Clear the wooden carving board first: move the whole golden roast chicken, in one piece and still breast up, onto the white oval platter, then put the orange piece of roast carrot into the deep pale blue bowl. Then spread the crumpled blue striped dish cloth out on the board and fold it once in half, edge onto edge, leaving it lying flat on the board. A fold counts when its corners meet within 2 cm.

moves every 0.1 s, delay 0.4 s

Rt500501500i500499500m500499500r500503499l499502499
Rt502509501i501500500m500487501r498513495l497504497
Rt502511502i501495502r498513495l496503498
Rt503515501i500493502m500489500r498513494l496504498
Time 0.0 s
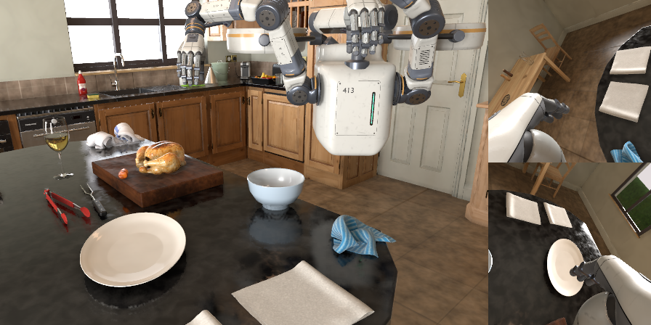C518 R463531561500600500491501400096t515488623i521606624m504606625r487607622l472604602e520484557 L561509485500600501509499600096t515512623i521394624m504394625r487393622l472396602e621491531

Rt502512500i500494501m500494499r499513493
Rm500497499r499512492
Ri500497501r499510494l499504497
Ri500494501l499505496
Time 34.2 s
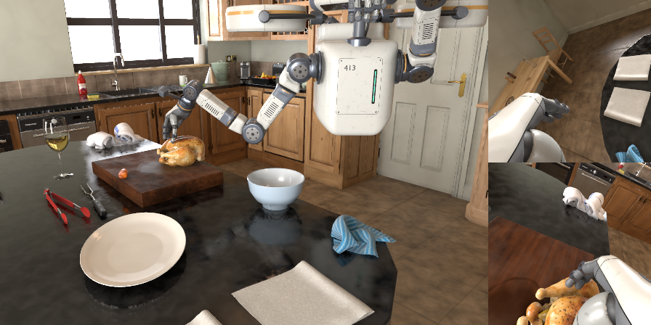C518 R426591615480597487446500584065t519507624i521583625m504591625r484633608l463622587e507581594 L561491485500600501509499600096t515512623i521394624m504394625r487393622l472396602e621474531

R500508500
Rm500502500
Rm500504500 L499500500
Rm500506501
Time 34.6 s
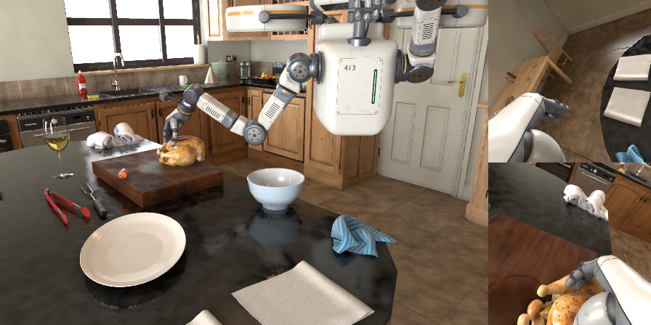C518 R426595615480597487446500584064t520507624i521583625m504590625r484633608l463620589e509582594 L561491485500600501509499600096t515512623i521394624m504394625r487393622l472396602e621473531

R501502501m501507501
R506502504500499499500m501508501e506502506
R511502507m500508501
R514502509499499500500m499508500
R516501511499498500500t496500501m497506500
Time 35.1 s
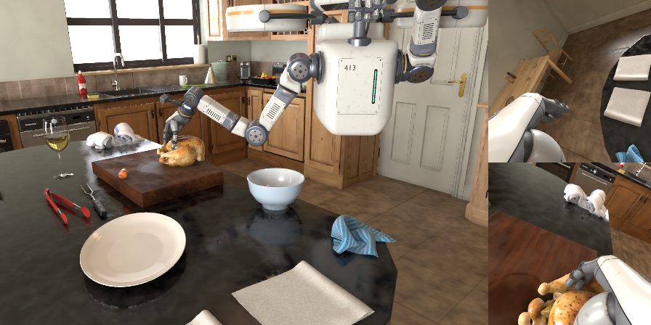C518 R426596615479597487446499584064t519507624i521583625m504590625r484633608l463621589e510582594 L561491485500600501509499600096t515512623i521394624m504394625r487393622l472396602e621474531

R516501511500498499500t494505501i499498500m496501499
R515502509t493508501i498494500m496495499
R510502505t492508501i497490500m498491499
Rt492508501i498489500m499490499
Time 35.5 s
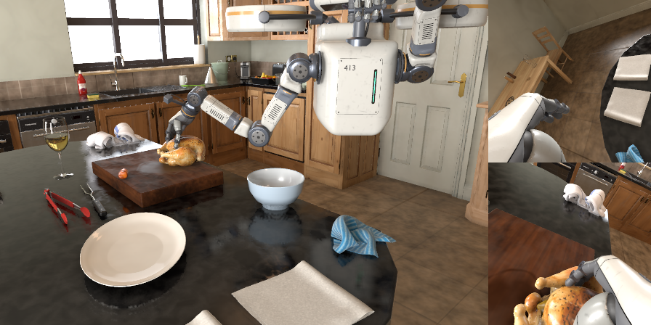C518 R430596617479597487445499583070t522506624i522585625m505595626r484633608l463621589e514584596 L561492485500600501509499600096t515512623i521394624m504394625r487393622l472396602e621474531

Rt493507501i499489500
Rt495507501i501489500
R502503500500499499500t497507501i502488500
R504503499500494499500t498507500i502488499
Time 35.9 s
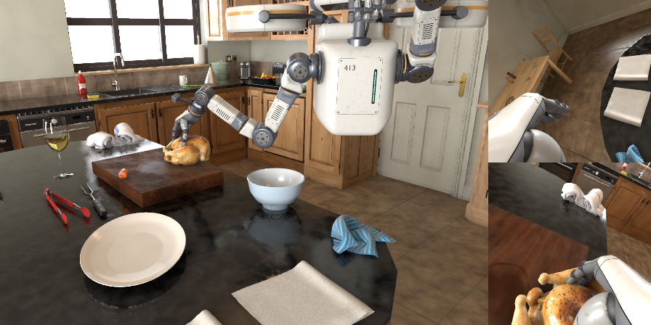C518 R434596620479597486444499583071t517504625i520585625m501594625r484633608l463621588e517585597 L561491485500600501509499600096t515512623i521394624m504394625r487393622l472396602e621474531

R505503497500488499500t499507500
R505503496500486499500t500508501i500492499m499494500
R504503496500487500500t501508501i499495499m499495500
R503502497500492500500i497498499m500496500
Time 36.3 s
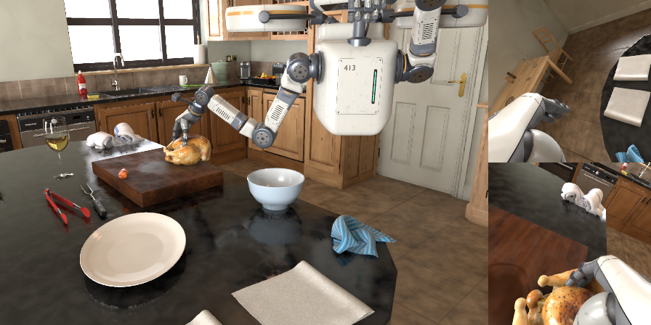C518 R435596620480597485441500580069t517502626i522581626m501591624r484633608l463621588e517585598 L561491485500600501509499600096t515512623i521394624m504394625r487393622l472396602e621474531

R502503498500497499500t499507500i496500499
R501503499t497505500i495501499m501495499
Ri497501500
Ri499500501m501494500
